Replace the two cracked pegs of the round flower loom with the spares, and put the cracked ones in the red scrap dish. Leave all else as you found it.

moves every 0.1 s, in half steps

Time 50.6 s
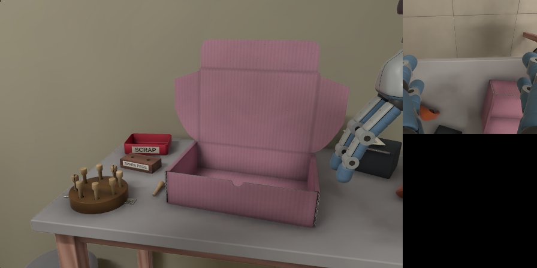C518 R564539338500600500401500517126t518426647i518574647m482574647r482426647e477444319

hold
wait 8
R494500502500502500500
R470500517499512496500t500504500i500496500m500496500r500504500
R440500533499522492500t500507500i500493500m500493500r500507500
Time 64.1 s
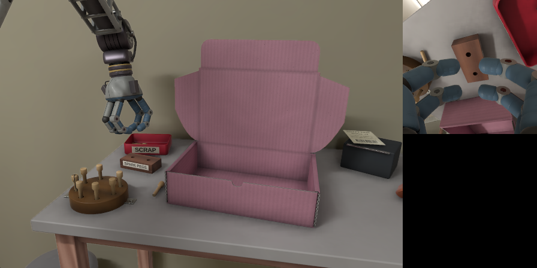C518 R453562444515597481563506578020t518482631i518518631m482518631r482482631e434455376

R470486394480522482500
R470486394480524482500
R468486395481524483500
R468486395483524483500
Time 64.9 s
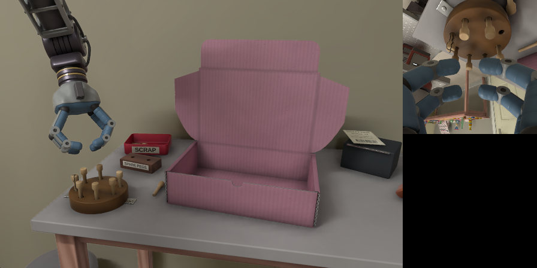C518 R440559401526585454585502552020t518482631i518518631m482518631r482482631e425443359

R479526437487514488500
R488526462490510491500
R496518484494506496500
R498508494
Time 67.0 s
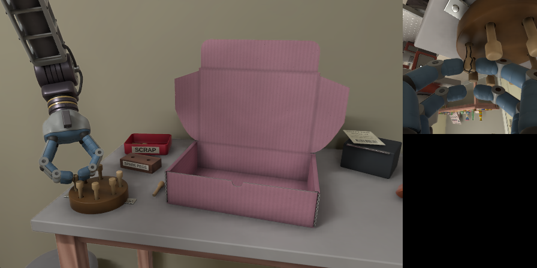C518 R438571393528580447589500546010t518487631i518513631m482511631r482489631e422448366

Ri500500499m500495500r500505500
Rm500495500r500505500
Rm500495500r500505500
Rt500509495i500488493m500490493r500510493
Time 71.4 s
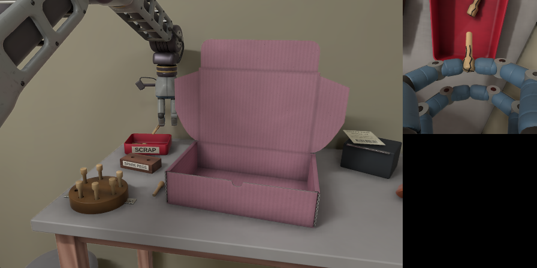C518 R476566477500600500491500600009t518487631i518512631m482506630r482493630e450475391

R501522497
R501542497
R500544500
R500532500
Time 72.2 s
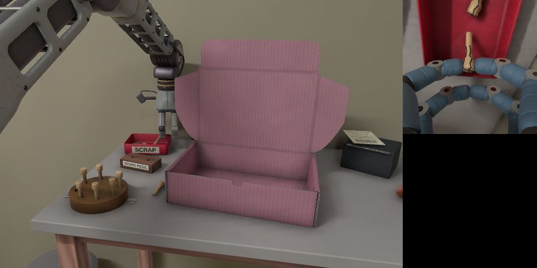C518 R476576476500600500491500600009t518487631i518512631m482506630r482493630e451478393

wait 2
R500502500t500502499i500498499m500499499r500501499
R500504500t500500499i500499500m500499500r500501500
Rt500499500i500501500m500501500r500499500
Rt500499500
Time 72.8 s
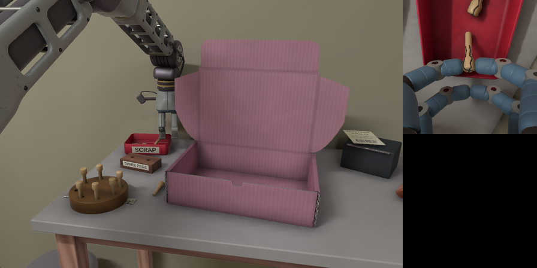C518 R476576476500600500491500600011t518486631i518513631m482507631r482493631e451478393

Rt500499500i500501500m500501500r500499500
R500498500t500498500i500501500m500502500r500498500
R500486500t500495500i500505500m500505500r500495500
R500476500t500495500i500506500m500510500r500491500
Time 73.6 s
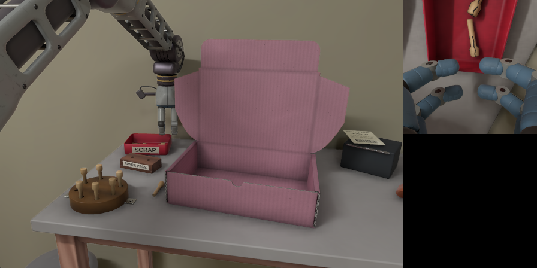C518 R476573476500600500491500600021t518481630i518519631m482517631r482483631e450476392

Rt500501500
hold
R497496497500494500500t500501500i500499500m500499500
R492484490502482499500t500504498i500494497m500494497r500505497
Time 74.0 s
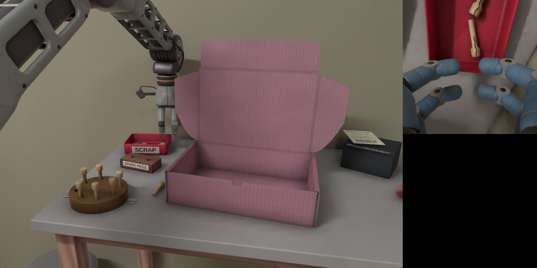C518 R476572476500600500488500599020t518482631i518518631m482517631r482482631e450476392

R487476483504470499500t500501500i500498500m500499500r500501500
R485476478502464499500t500502499i500496498m500496498r500504498
R482482475502460499500t500506498i500490496m500491496r500510496
R482488473500460500500t500499500i500500501m500500501r500500501
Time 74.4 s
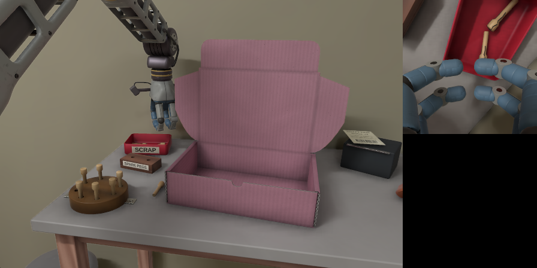C518 R472568471500600502463498593008t518487629i518511628m482510628r482489628e448469387

R479490471500460500500t500499501m500503502
R479496471500462500500
R478496468500462500500i500503501
R478498470500460500500
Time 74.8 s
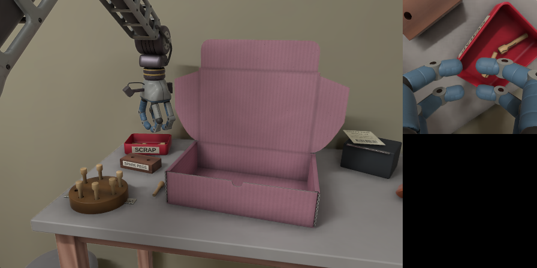C518 R468567465499600502439498579014t518485630i518515631m482515630r482485630e446464382

R478500470500460500500
R478502470500462500500
R478502468499462498500
R478500468499460498500
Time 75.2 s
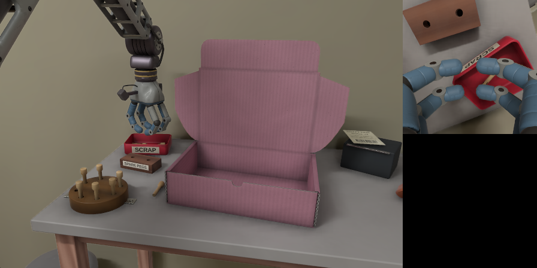C518 R463567459500600502419499559015t518485630i518515631m482515631r482485631e443459378

R477502466500460500500
R477502466500462500500
R475502467500462500500
R476502468500460500500
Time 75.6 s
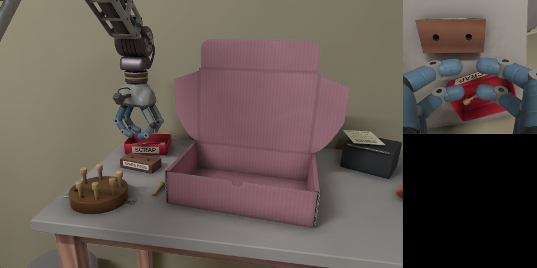C518 R458567452499600502406498534015t518485630i518515631m482515631r482485631e441454374

R478502468502460499500
R477500466502462499500
R476500464502462499500
R476502464502462499500
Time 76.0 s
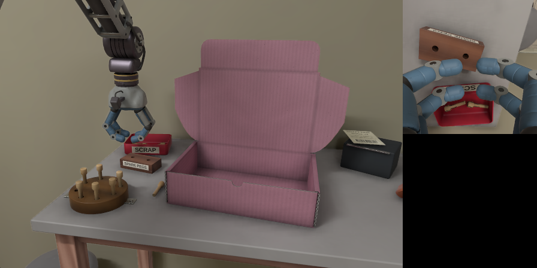C518 R453568445499600503400499506015t518485630i518515631m482515631r482485631e438450369

R476502464502462499500
R474504465502460499500
R476504464502460499500
R476506464502462499500
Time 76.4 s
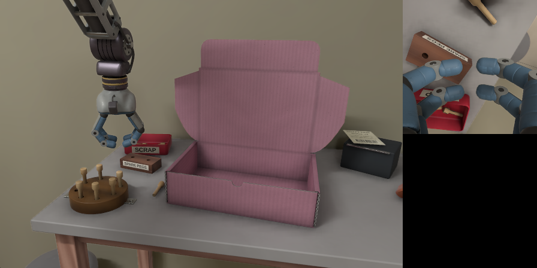C518 R448569438498600504402499478015t518485630i518515631m482515631r482485631e436446364

R476508464500462500500
R476510464500460500500
R479514465500460500500
R479516465502462499500
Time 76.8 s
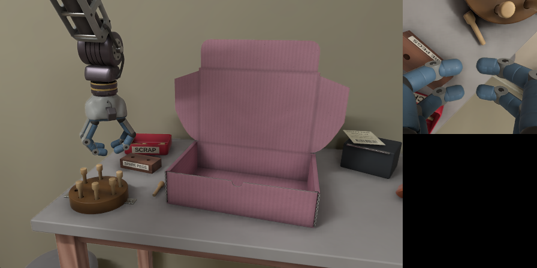C518 R443571431497600504412500452015t518485630i518515631m482515631r482485631e434444360

R482522468500464500500
R484526474500468500500
R489524483500476500500
R495512491500488500500
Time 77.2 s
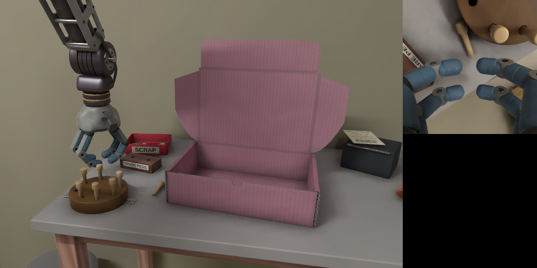C518 R440575426497600504424500435015t518485630i518515631m482515631r482485631e433444359

hold
R500500500
hold
Rt500508507i500492502m500492502r500508502
Rt500510508
Rt500512506i500492502m500492502r500508502
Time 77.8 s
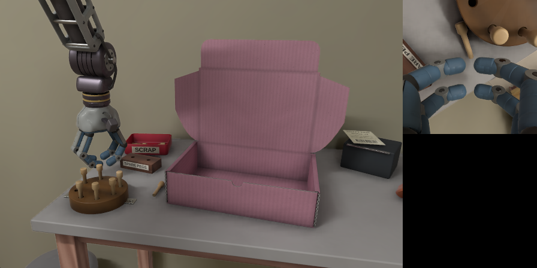C518 R440576426496600504424500435005t518490636i518511633m482511632r482489632e433444359

Rt500510503i500492502m500492502r500508502
Rt500506502i500492502m500492502r500508502
Rt500503501i500492501m500492501r500508501
Rt500502500i500491501m500492501r500508501
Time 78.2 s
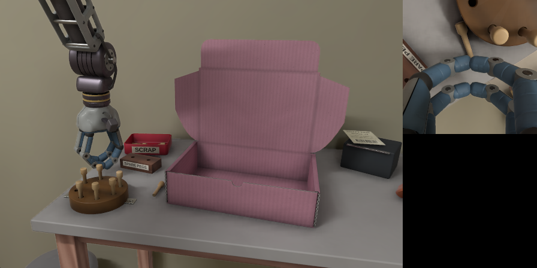C518 R440576426497600504424500435000t518495642i518507637m482506637r482494637e433444359

Ri500493502m500494502r500507502
Ri500495502m500495502r500505502
Rt500504499i500498503m500497503r500503503
Rt500502500i500500503m500498503r500501503
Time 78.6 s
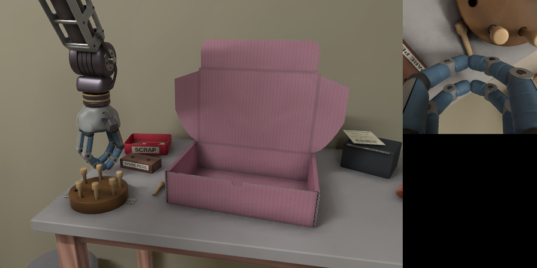C518 R440576426497600504424500435000t518493644i518505641m482506642r482494642e433444359

Rt500500502i500501503m500500503r500500503
Rt500499502i500502503m500501503r500499503
R500506500i500502503m500501502r500499502
R498516501500498500500
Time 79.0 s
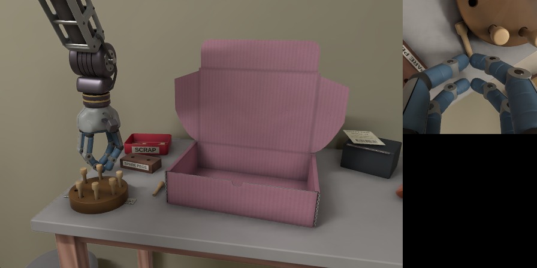C518 R440576426497600504424500435000t518492646i518508646m482508647r482492647e433444360

R498524501
R500522500
R500516500
R500512500
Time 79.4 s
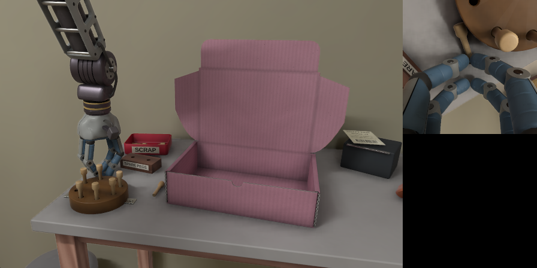C518 R440580426496600504425500434000t518492646i518508646m482508647r482492647e433446363

R500508500
hold
Rt501500501
hold
Rt502500502i500499501
R498502501
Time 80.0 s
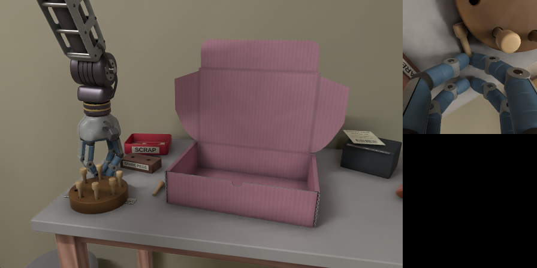C518 R440581426497600504425500434000t519492647i518508647m482508647r482492647e433446363

R494504502t501500500
R487504505t500499499
R478504510
R471504515
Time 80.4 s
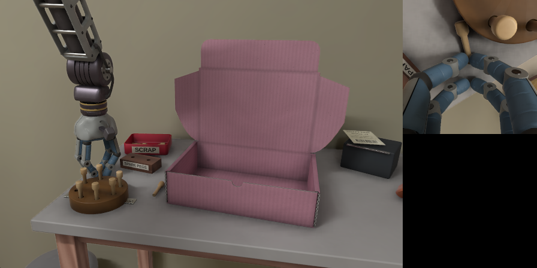C518 R437581427497600504425500434000t520491647i518507647m482508647r482492647e432446364

R470504522t498501499i500501499
R470504528t497502499i500502499
R472504534t497503499i500503498
R474502533t498503499
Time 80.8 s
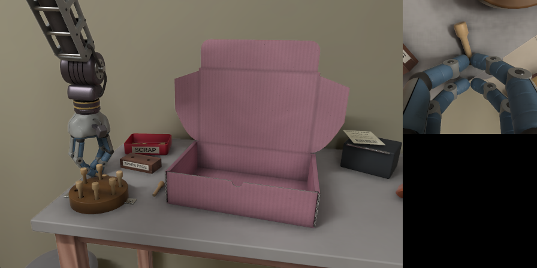C518 R431581433497600504425500434001t517493646i518509646m482508647r482492647e429448367

R482500526t499503500i500501500
R490500514t502501501i500499502
R498498505t504500501i500496502
R498490501t506497501i500492501
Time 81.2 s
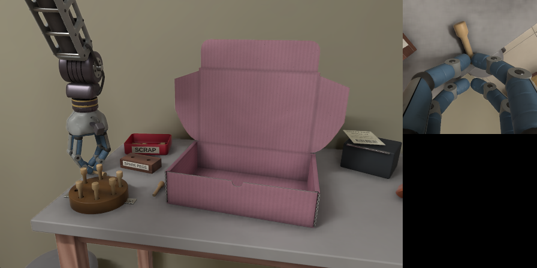C518 R430581436497600504425500434000t519493647i518510647m482508647r482492647e428449369

R500478500t505496500i500491500
R500474500t503496500i500492499
R500482500t498500500i500499499
Rt496502499i500503499
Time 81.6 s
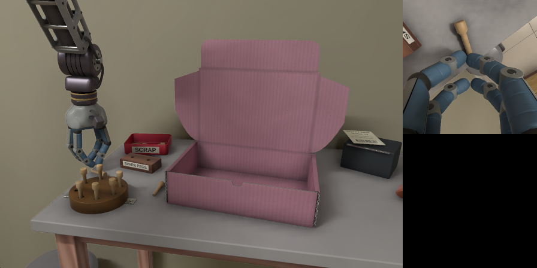C518 R430577436497600504425500434000t521489647i518504647m482508647r482492647e428448366

Ri500505499
hold
Rt499498500i500506500m500504500r500497500
R502496499507500495500t500474498i500532495m500531495r500469495
